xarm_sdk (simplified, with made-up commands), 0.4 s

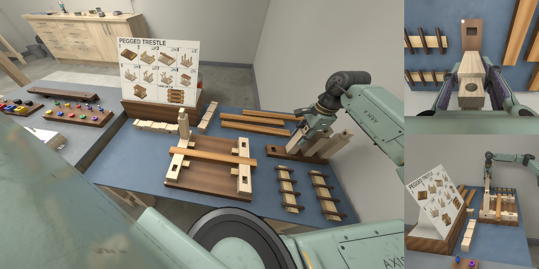R 758 -125 133, 0 0 -100, 93 36 0, 39. Base. Head 31 49. Camera 223 41 575, 56 34 -75, 52 -85 0
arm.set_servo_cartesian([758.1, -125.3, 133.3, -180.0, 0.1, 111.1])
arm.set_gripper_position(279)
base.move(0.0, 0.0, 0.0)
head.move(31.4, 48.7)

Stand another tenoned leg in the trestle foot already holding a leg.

arm.set_servo_cartesian([758.1, -125.3, 139.3, -180.0, 0.1, 111.0])
arm.set_gripper_position(201)
base.move(-0.1, 0.1, 0.0)
